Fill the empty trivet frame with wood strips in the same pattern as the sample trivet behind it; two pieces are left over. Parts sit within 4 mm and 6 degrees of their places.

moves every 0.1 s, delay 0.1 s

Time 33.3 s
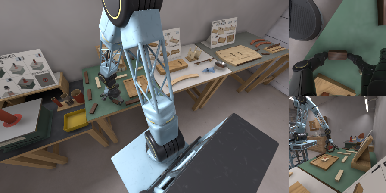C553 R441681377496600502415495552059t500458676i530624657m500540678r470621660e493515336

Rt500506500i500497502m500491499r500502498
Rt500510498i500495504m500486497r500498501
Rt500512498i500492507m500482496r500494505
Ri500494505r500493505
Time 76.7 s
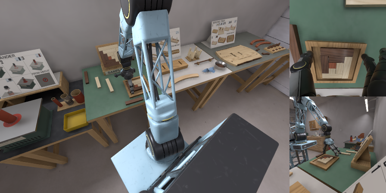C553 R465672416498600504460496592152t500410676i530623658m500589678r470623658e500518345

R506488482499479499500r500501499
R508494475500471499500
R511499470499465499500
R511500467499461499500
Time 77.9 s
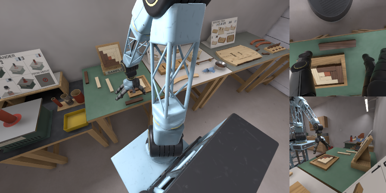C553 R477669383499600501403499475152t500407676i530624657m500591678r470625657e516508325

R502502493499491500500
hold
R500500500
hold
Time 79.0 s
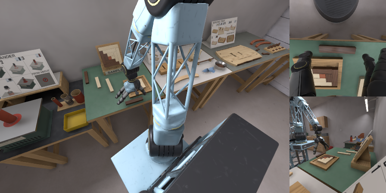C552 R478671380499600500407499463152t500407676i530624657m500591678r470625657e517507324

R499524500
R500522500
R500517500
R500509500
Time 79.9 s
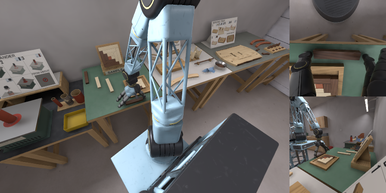C553 R478681380499600499407499464152t500408676i530624657m500591678r470625657e514512335

Rm500495500
Rt500504500m500496500
Rt500504500m500496500
Rt500503502i500499501m500494502r500499501
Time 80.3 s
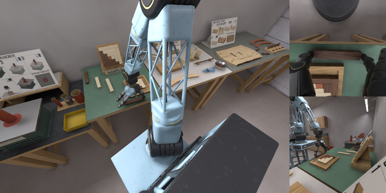C553 R478681380499600500407499464147t500414676i530624657m500584678r470625657e514512335

Rt500507503i500495504m500486504r500494505
Rt500512504i500492506m500479505r500493506
R500497500i500492506m500481504r500492506
R500492500t500513503i500492506m500481503r500492506
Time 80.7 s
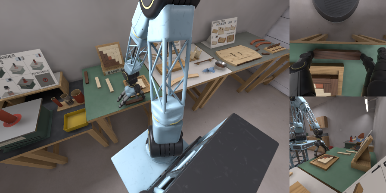C553 R478681380499600500407499464144t500414676i530618662m500582679r470619662e514512335

R501484501i500492505r500492506
R501477502i500492505r500492505
R503476507i500492505r500492505
R505479515i500492505m500480504r500492505
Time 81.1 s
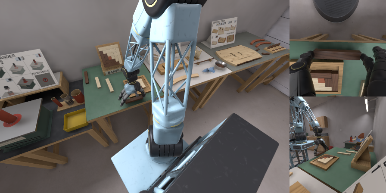C553 R478674380499600500407499464144t500415676i530608669m500582678r470609669e516509329

R510487526500499500500i500492505r500492505
R515496536i500491504r500492504e511506519
R517502541500499500500i500493503r500493504e512510528
R516505540500499500500i500495502r500494503e510511528
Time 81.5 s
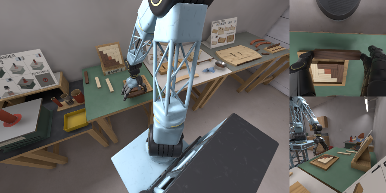C552 R482670392498600500407498463144t500415676i530598675m500582678r470599674e519509329

R512504532e506510521
R508503521500499499500e504507514
R505502512
hold
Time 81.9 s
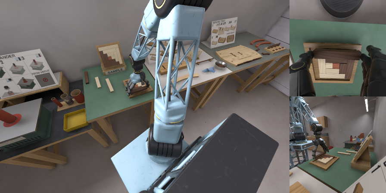C553 R487672403499600499408498462144t500414676i530595676m500582679r470595676e523513338

R500500501501500500500
hold
hold
hold
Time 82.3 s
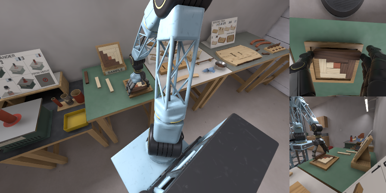C553 R487672404499600500408499462144t500414676i530595676m500582679r470595676e523513339

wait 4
R499503500
R499506500
R499508500
R500507500
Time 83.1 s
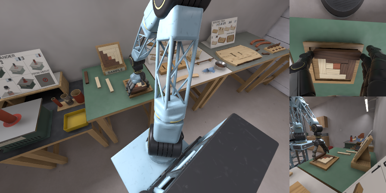C553 R487673404499600499408499462144t500414676i530595676m500582679r470595676e522514340

R499505501
R499503502
R499502502
R499501501
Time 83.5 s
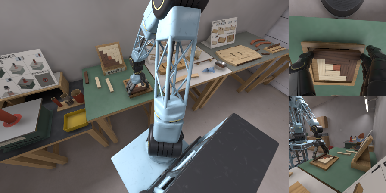C553 R486675404499600499408499462144t500414676i530595676m500582679r470595676e522515342

R499502501
R500504501500500501500
R500506500
R501506500499500501500
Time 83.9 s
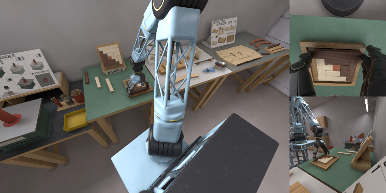C553 R486677405498600499408498462144t500414676i530595676m500582679r470595676e522515344

hold
R500501500
hold
hold
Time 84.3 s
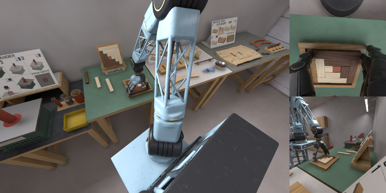C553 R486678405498600499408497462144t500414676i530595676m500582679r470595676e523516345

R500501500t500506502m500490502
Rt500499500m500500501
Rm500501500
R500499500
Rt500499500m500501500
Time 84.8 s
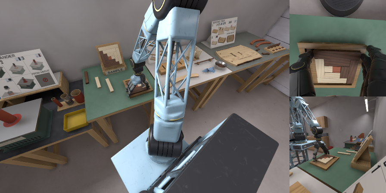C553 R486678405497600499408497462147t500413676i530595676m500583679r470595676e523516345

hold
R500499500t500496500i500502499m500505500r500502499
Rt500496500i500514493m500506500r500515492
Ri500520489r500520488
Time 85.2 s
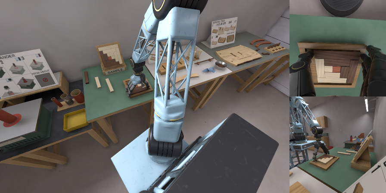C553 R486678405498600499408497462152t500411676i530595676m500586678r470595676e523516345

Ri500519488r500520487
Ri500515489r500515489
R500497500i500510492r500510492
R500493500i500507494r500506495
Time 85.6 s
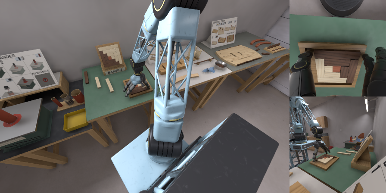C553 R486678405498600499408497462152t500408676i530617663m500591678r470618662e523516345

R500486500
R498481501500499500500
R491479503500496500500t500499500r500501499
R481483505500491500500
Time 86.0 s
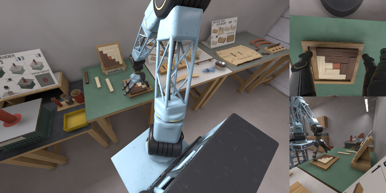C553 R486673405498600499408497461152t500408676i530624657m500590678r470624658e523514341

R467489509500484500500
R453496514500477500500
R442499517500473500500
R436501519501470500500
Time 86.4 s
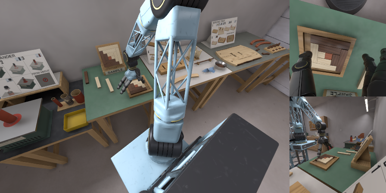C552 R474668408498600499418497443152t500407676i530624657m500590678r470624657e521515343

R433500519501469500500
R433500519501468500500
R432500519501468500500
R432501519501468500500
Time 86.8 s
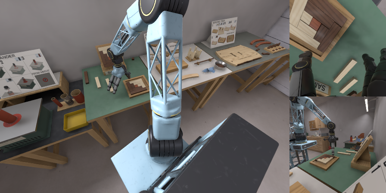C553 R448668415499600498449498414152t500407676i530624657m500590678r470624657e513523356

R433501519501468500500
R433501520500468500500
R433500519500469501500
R433502519501469501500
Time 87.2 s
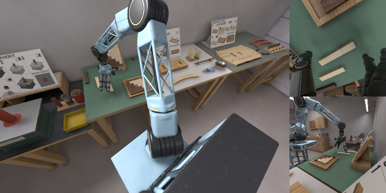C553 R421668423500600498492498400152t500407676i530624657m500591678r470624657e502536370

R438503517501471500500
R446503515501475500500
R459503512501481500500
R473503508501487501500
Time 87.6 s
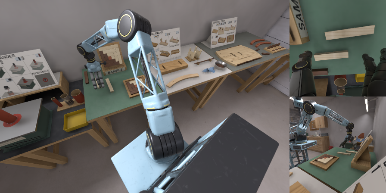C553 R396669430501600498532498405152t500407676i530624657m500590678r470624657e488552380

R485502504501493501500
hold
hold
hold
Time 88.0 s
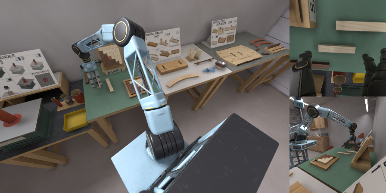C553 R388670432501600498544498410152t500407676i530624657m500590678r470624657e483557382

hold
hold
R500505501
R500512501
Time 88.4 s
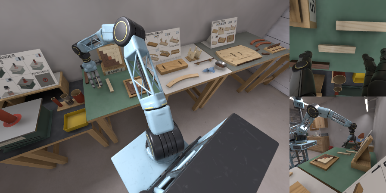C553 R388669432501600499544499410152t500407676i530624657m500590678r470624657e483557382

R500520501500501500500
R500524500
R500522500
R500517500
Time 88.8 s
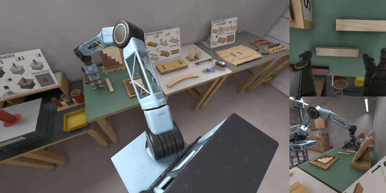C553 R388677432501600499543499410152t500407676i530624657m500590678r470624657e481560384

R500509500
hold
hold
hold
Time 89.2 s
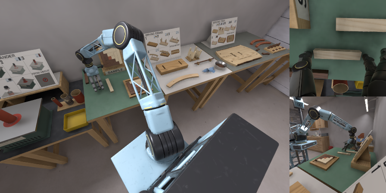C553 R388681432501600499543499410152t500407676i530624657m500590678r470624657e481562385

hold
Rt500502500m500498500
Rt500506500m500495500
Rt500508500m500492500
Rt500504500m500496500
Rt500504500m500497500
Rt500502501i500499501m500494502r500499501
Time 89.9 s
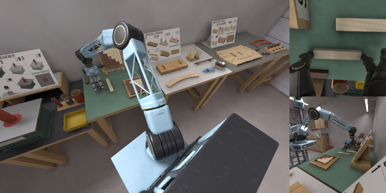C553 R388681432501600499543499410147t500414676i530624657m500584678r470624657e481562385

Rt500507503i500495504m500486504r500494505
Rt500511504i500493506m500479505r500493506
R500499500t500512504i500492506m500482504r500492506
R500495500t500513503i500492506m500482503r500492506
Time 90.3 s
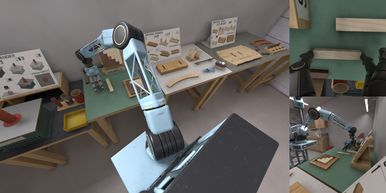C553 R388681432501600499543499410144t500414677i530620660m500582679r470620661e481562385

R500488500i500492506r500492506
R501480500i500492505r500492505
R505475500i500492505m500481504r500492505
R515477500i500492505r500492505
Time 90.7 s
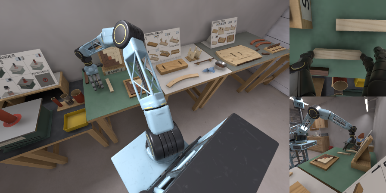C553 R388677432501600499543499410144t500415677i530610668m500582679r470610668e481560384

R527482499i500492505r500492505e524482496
R542490498i500492504r500492504e534480497
R553496497499501500500i500492504r500494503
R563499497i500494503r500495502
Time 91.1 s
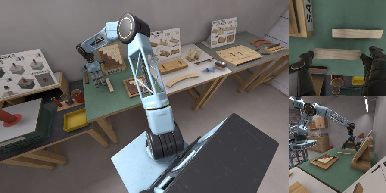C553 R398670432500600499543499410144t500415676i530600673m500582679r470600674e490553382

R568499497
R569499497500501500500
R569499497
R568499496499501499500
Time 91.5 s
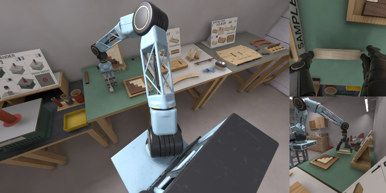C553 R424669431500600500542500409144t500414676i530595676m500582679r470596676e508542377

R569499496
R569500497499501499500
R569500497
R569499497499501500500
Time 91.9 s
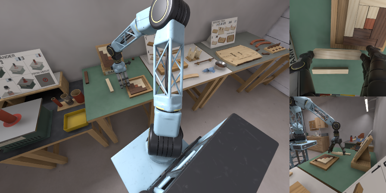C553 R448669430500600499541499409144t500414676i530595676m500582679r470595676e525534370

R569499496
R569501496499501499500
R566502496499501499500
R559504497
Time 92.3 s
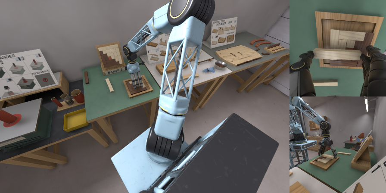C553 R479669429500600499540499408144t500414676i530595676m500582679r470595676e540529362

R549504498500501500500
R534504498e521500493
R521503499e517503497
R510502499e510503500
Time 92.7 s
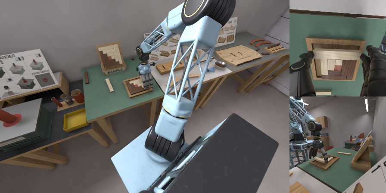C553 R499671428500600499539499408144t500414676i530595676m500582679r470595676e550527356

hold
hold
R500500500
hold
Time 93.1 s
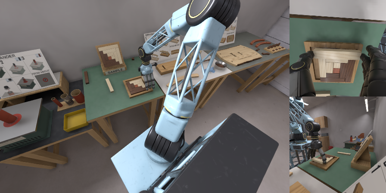C552 R502672427500600499539499408144t500414676i530595676m500582679r470595676e553528356

hold
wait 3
R499502499
R499505499501501500500
R499508499
